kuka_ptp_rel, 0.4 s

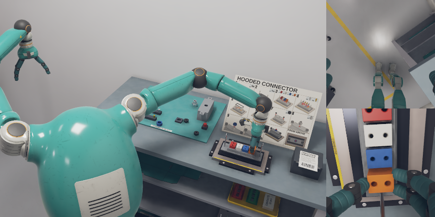R joints 141 108 76 70 70 80 80, -176 -720 77, 1 -2 -100, 63 -78 2, 28, tips 0 -22 145, 12 23 146, -12 23 146. L joints 129 45 -74 64 -72 108 -39, 552 98 274, 0 0 -100, 0 -100 0, 126, tips 0 75 145, 12 -74 147, -12 -74 147. Torso joints 434. Base. Camera -999 208 1031, 73 -40 -55, -46 -89 4

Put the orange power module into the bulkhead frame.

R: PTP_REL {A1 0.65, A2 0.29, A3 0.84, A4 0.21, A5 -0.43, A6 -1.51, A7 0.03}
R: GRIP(12.7)
